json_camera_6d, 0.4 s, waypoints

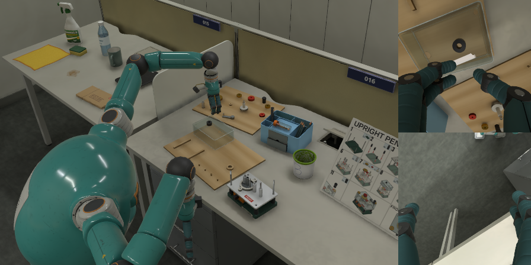R -29 284 1257, 7 80 59, -6 -59 81, 126, tips 0 -75 146, 12 74 147, -12 74 147. L 64 -103 1932, 9 82 57, -27 -53 80, 23, tips 0 21 146, 12 -20 146, -12 -19 146. Base. Camera 1196, -7 -80 -59
{"right": {"position": [-0.029, 0.284, 1.257], "rotation": [-0.995, 0.095, -0.006, -0.061, -0.589, 0.806], "gripper": 0.126, "thumb": [0.000, -0.075, 0.146], "index": [0.012, 0.074, 0.147], "middle": [-0.012, 0.074, 0.147]}, "left": {"position": [0.064, -0.103, 1.932], "rotation": [-0.959, 0.225, -0.171, -0.268, -0.533, 0.802], "gripper": 0.023, "thumb": [0.000, 0.021, 0.146], "index": [0.012, -0.020, 0.146], "middle": [-0.012, -0.019, 0.146]}, "base": [0.000, 0.000, 0.000]}

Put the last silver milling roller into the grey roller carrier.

{"right": {"position": [-0.029, 0.284, 1.257], "rotation": [-0.996, 0.095, -0.006, -0.061, -0.589, 0.806], "gripper": 0.126, "thumb": [0.000, -0.075, 0.146], "index": [0.012, 0.074, 0.147], "middle": [-0.012, 0.074, 0.147]}, "left": {"position": [0.034, -0.152, 2.044], "rotation": [-0.718, 0.462, -0.520, -0.691, -0.384, 0.613], "gripper": 0.024, "thumb": [0.000, 0.021, 0.145], "index": [0.012, -0.020, 0.146], "middle": [-0.012, -0.020, 0.146]}, "base": [0.000, 0.000, 0.000]}
